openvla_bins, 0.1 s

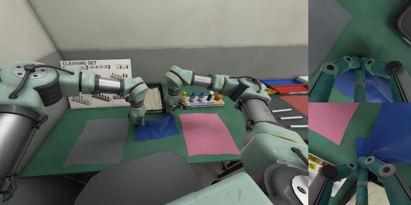R 107 48 615, 7 66 75, -100 9 1, 0, tips 0 -5 146, 8 -1 147, -2 7 145. L -95 114 584, -10 73 68, 29 -63 72, 0, tips 0 7 144, 5 -2 145, -10 -5 144. Base. Head -17 43. Camera 507, 0 -73 -69

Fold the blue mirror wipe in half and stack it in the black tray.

128 126 128 129 128 129 65 128 128 128 128 128 128 128 128 128 128 127 128 128 128 128 0 128 128 128 128 128 128 128 128 128 128 128 128 128 128
